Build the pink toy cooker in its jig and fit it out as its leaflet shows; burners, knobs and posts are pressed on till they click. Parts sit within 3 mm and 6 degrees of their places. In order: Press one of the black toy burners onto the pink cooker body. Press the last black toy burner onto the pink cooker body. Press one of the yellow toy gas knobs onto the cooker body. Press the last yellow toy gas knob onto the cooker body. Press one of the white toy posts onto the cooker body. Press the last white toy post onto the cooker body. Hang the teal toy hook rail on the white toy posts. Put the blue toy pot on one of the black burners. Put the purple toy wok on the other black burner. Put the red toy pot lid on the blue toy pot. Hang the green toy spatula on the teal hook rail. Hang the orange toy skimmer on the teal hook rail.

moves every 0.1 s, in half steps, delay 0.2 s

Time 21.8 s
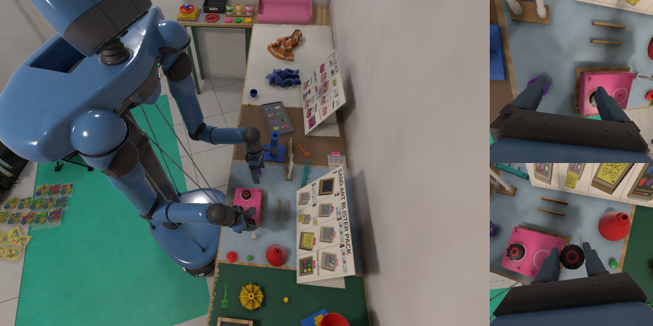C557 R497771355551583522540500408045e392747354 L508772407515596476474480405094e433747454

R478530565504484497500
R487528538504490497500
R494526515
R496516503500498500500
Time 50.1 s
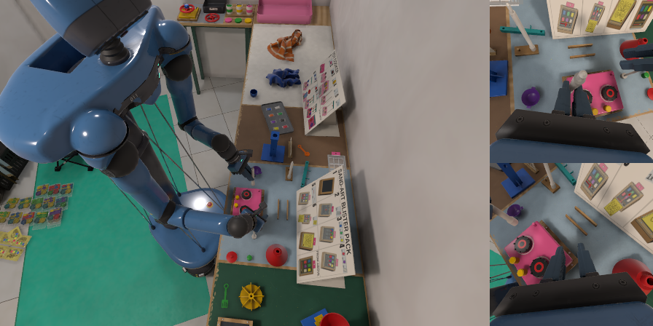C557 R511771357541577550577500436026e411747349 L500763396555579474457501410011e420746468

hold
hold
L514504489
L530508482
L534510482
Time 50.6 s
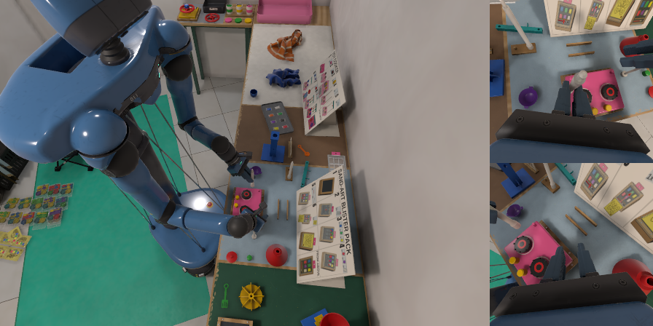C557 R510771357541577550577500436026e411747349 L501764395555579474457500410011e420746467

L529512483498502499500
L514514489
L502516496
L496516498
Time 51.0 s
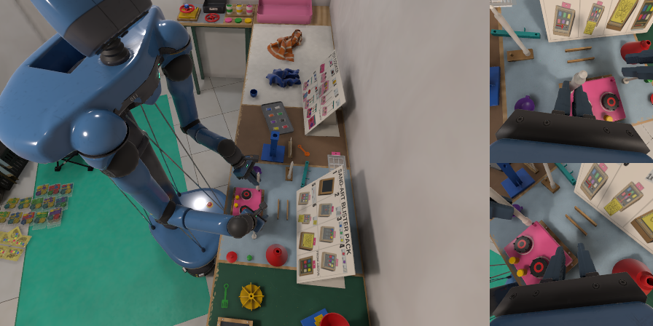C557 R511771357541577550577500436026e411747349 L508766392555579473457500410011e423747463

L496516498
L497516496
L496516498
L496516498
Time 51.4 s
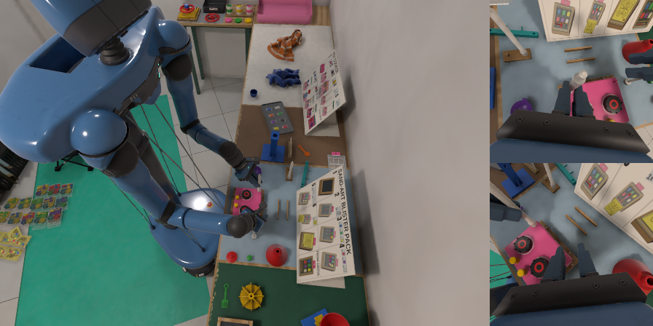C557 R511771357541577550577500436026e411747349 L508770392555579473456500410011e423747463

L496518500
L496518500
hold
hold
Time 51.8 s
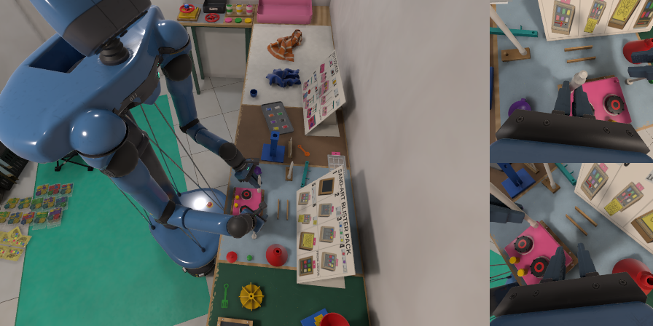C557 R510771357541576550577500436026e411747349 L508771392556578473456500410011e422747464

R498494478500504500500 L496508498
R495484457500510500500 L499502497502500501510
R494474434500518500500 L499502497502500501509
R491470421500522500500 L496498498
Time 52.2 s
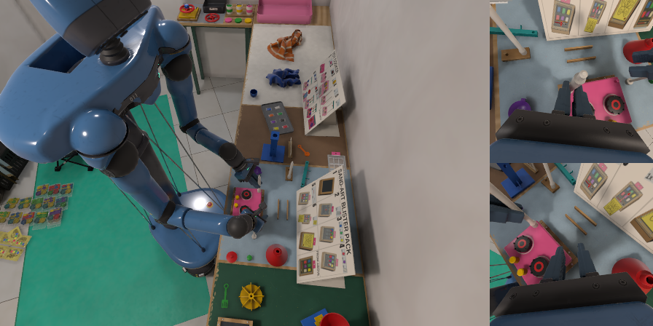C557 R510770354542577549576500435026e411747349 L508771392556579473456500410011e422747464

R489468418500522500500 L485482503500498500500
R490470423500520500500 L472466510500498500513
R493478440500516500500 L463462515500498500500
R494486459501510498500 L456464520500496500500
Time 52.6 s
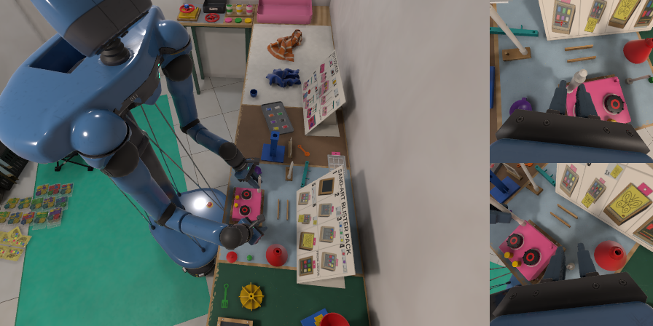C557 R508762335550576541563500423026e412746346 L505767393555579474457500410020e422747465

R495494479 L454480532500492500500
R497498492 L463502546501486498500
L510514546501482498500
R498502499 L562518541500482500500
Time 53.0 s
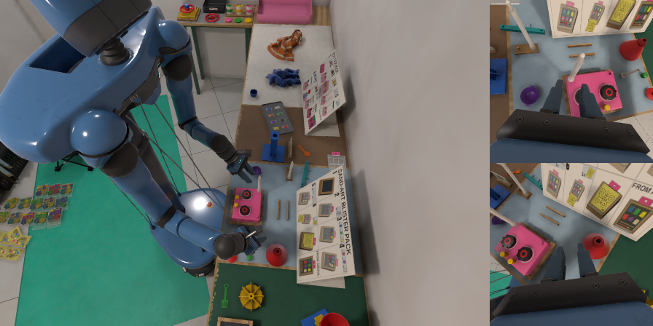C557 R508760330552576539560500420026e413746345 L497762400557579476462500408034e417745473

L589520533500482500500
L593520528501482498500
L594518527500482496500
L593516526500482496500
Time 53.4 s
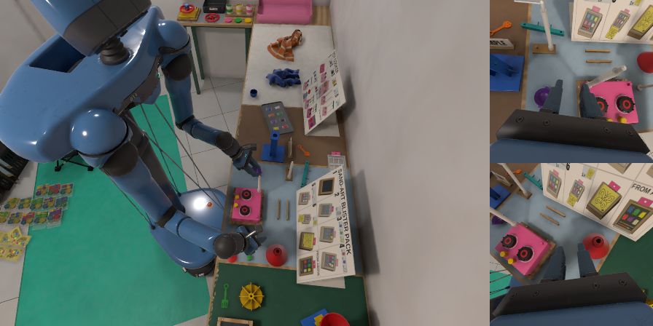C557 R508760330552576539560500420026e413746345 L511766408560579484474500403034e419746465

L586514525499482497500
L580512524499484497500
L561510516500488496500
L540508510502492496500
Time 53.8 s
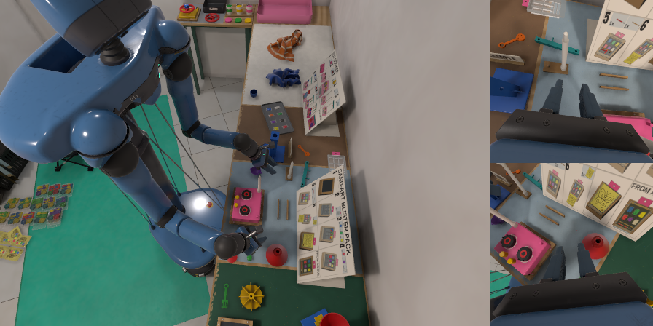C557 R508760330552576539560500420026e413746345 L531769414563577491487499401034e429747457

L518504505501496498500
L504500500
hold
hold
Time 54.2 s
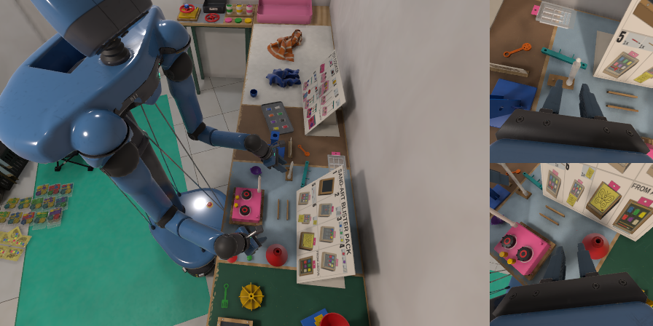C557 R508760330552576539560500420026e413746345 L539770416564577495492500400034e432747455

L509514496
L520528497
L524532497
L522530496
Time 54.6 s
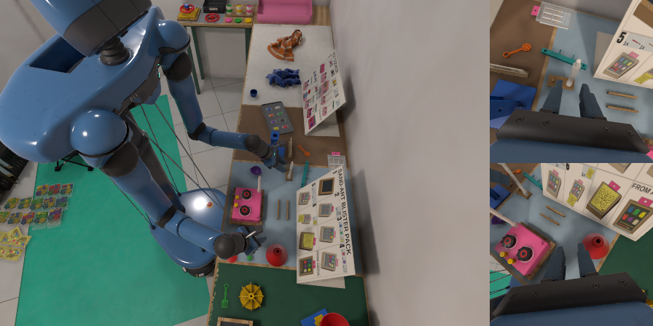C557 R508760330552576539560500420026e413746345 L541773416564576495492500400034e433747454

L520528497
L515522497
L508512497
hold
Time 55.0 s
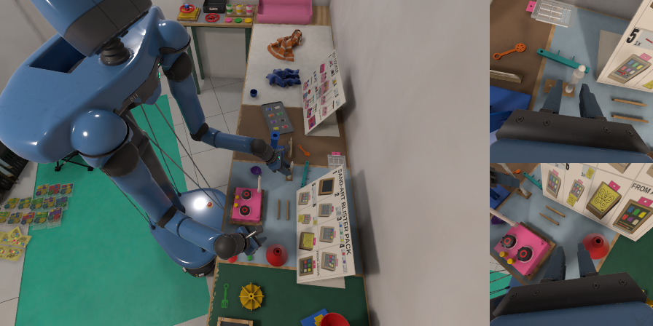C557 R508760330552576539560500420026e413746345 L546779416564577495492500400034e436747453

hold
L496500498502500501466
hold
L496502498500500500500
